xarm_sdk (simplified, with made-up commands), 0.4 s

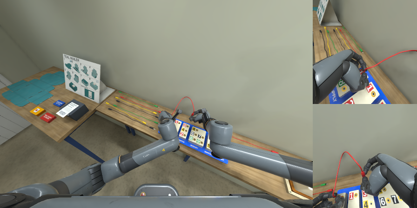R 483 -209 125, 47 54 -69, 64 -75 -15, 0, tips 17 34 108, 25 55 109, 6 45 63, -14 43 56. L 514 -97 74, 41 -59 -70, -70 -69 18, 0, tips 17 -35 107, 24 -53 108, 6 -44 72, -13 -40 64. Base. Head 0 48. Camera 129 -1 625, 67 0 -74, 0 -100 0
right.set_servo_cartesian([483.1, -208.7, 125.4, -167.7, -44.8, 31.8])
right.set_gripper_position(0)
right.move_thumb(17.4, 34.3, 108.1)
right.move_index(24.7, 55.2, 109.0)
right.move_middle(5.6, 45.3, 63.0)
right.move_ring(-13.6, 43.0, 55.8)
left.set_servo_cartesian([513.7, -97.2, 74.0, 165.8, -43.9, -35.1])
left.set_gripper_position(0)
left.move_thumb(16.6, -35.2, 107.1)
left.move_index(24.4, -52.5, 108.1)
left.move_middle(5.6, -43.7, 72.0)
left.move_ring(-13.1, -39.9, 63.7)
base.move(0.0, 0.0, 0.0)
head.move(-0.1, 47.9)

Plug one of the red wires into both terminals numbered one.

right.set_servo_cartesian([483.3, -208.3, 125.3, -167.7, -44.8, 31.8])
right.move_thumb(20.4, 47.9, 100.7)
right.move_index(23.7, 43.2, 101.1)
right.move_middle(5.6, 45.3, 63.1)
right.move_ring(-13.5, 43.0, 55.7)
left.set_servo_cartesian([514.2, -96.5, 66.6, 165.8, -43.8, -35.1])
left.move_thumb(18.6, -45.2, 102.5)
left.move_index(23.4, -44.6, 103.4)
left.move_middle(5.6, -43.8, 67.1)
left.move_ring(-13.2, -40.1, 58.8)
